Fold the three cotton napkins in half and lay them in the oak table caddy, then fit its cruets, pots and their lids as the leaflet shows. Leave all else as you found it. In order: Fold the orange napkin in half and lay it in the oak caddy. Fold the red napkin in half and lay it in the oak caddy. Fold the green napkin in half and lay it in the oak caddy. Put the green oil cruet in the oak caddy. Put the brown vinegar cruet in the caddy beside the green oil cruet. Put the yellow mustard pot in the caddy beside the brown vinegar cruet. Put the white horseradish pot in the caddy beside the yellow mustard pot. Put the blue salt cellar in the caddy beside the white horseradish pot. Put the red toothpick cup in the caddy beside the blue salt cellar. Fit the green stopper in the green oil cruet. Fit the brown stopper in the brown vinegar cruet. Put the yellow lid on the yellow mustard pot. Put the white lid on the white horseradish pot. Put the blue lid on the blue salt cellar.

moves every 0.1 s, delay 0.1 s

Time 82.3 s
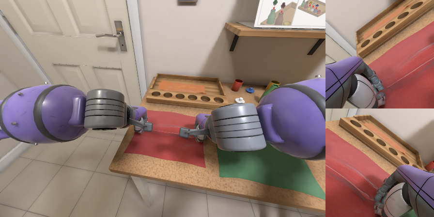C542 R534590307500600501516499599001t516544620i521559624m504562624r487560622e603523270 L483590316500600500484500401000t517454620i521441624m504440623r487440621e404548285 E508542

Rt503518491 Lt502484493i499514495m500504499r500502500
Rt503519491i499486495m500494498 Lt502483492i499515494m500504499r500502500
Ri499485494r500499500 Li499516494
Rt503520490m500494498r500499500 Lt502482491i499517494m500505499r500502500
Ri500484494m500493498
Rr500499500 Li499518494
Lt502481490i499518493m501505498r500502500
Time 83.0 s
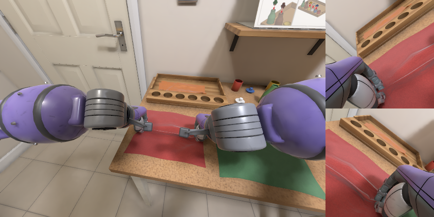C542 R534590307500600501516499599000t516546621i521559624m504560624r487558622e603523270 L483590316500600500484500401000t517454620i521441625m504444623r487444621e404548285 E508542

Ri499483494r500499500 Lt502480490
Rt503521490 L500502500i497518492r500502500
Rm500493497r500499500
Rt502518492i499485495m500494498r500499500 Lt501487494i497515494m500503499
Rt502515493i499486495r500498500 Lt501491497i498513496m500502500
Rt501512495i499488496m500495498r500499500 Lt501494498i498511496m500501500
Rt500503499i500493498m500497499r500501500 Lt500502501i499507498m500500501r500498500
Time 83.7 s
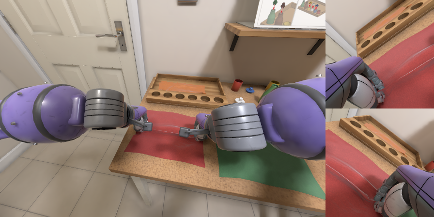C542 R534590307500600501516499599000t516545622i521559625m504559625r487555622e603523270 L483590316500600500484500401000t516452620i522441626m504444624r487447621e403548285 E508542

Rt499491502i500501500m500501500r500506500 Lt499513503i499499499m500495501r500492500
Rt499487503i500503500m500502501r500507500 Lt499515504i499497500m500494502r500492500
Rt499486503i500504500m500503501 Lt499516504i499496500m500494501
Rt500494501i500503500m500502501r500501500 Lt500507502i500497501m500498501r500499500
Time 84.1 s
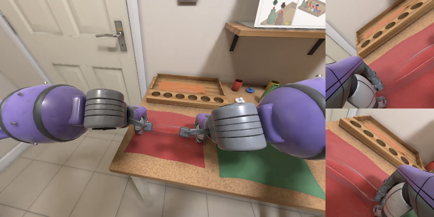C542 R534590307500600501516499599007t515537623i521559625m504560625r487561622e603523270 L483590316500600500484500401008t515464624i521441625m504440625r487439621e403548285 E508542

Rt500490501i500506501m500506501r500503500 Lt500507501i500493501m500494501r500496500
Rt500490501i500506501m500506501 Lt500508500i500493500
Rt500489501m500506501 Lt500508500i500493500m500494500r500497500
Rt500491501i500505501m500505501
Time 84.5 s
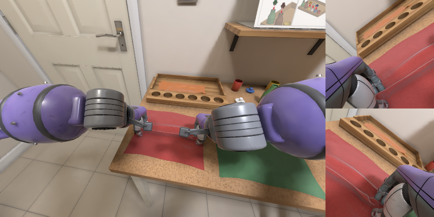C542 R534590307500600501516499599018t515531624i521564625m504564625r487564622e603523270 L483590316500600500484500401018t515470624i521436625m504436625r487436621e403548285 E508542

Rt500490501i500507501m500506501r500503500 Lt500508501i500494501m500494501r500498500
Rt500492501r500502500 Li500494501m500494501r500497500
Rt500490501i500509500m500508501r500505500 Lt500510501i500492501m500492501r500495500
Rt500493501r500502500 Lt500507500m500494500r500497500
